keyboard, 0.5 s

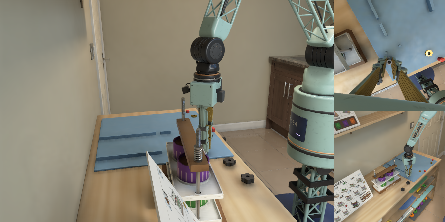R 129 439 914, 0 100 1, 43 0 90, 18. Camera 486, -1 32 95, 100 3 0

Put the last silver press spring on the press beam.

> a7 r61 s11 x9
